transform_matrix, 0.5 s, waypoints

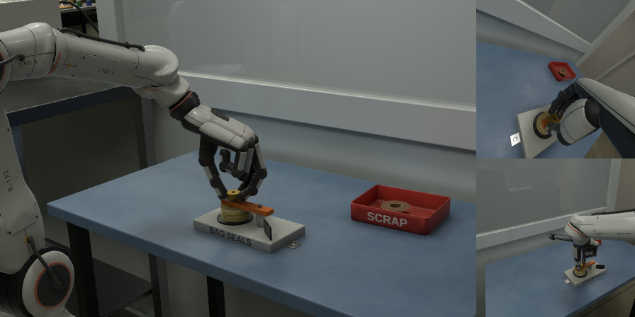R 519 -4 84, 1 0 -100, 70 -71 1, 18, tips 22 46 176, 34 85 178, 8 87 177, -15 60 80, -31 59 73. Base. Camera -379 -959 569, 66 69 -30, 71 -70 -5
matrix: 0.713 0.701 0.014 0.519 0.701 -0.714 0.001 -0.004 0.010 0.009 -1.000 0.084; gripper: 0.018; thumb: 0.022 0.046 0.176; index: 0.034 0.085 0.178; middle: 0.008 0.087 0.177; ring: -0.015 0.060 0.080; little: -0.031 0.059 0.073
base: 0.000 0.000 0.000

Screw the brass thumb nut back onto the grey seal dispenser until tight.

matrix: 0.978 -0.208 0.003 0.520 -0.208 -0.978 -0.003 -0.005 0.003 0.002 -1.000 0.085; gripper: 0.003; thumb: 0.025 0.074 0.166; index: 0.031 0.071 0.173; middle: 0.008 0.074 0.172; ring: -0.015 0.061 0.079
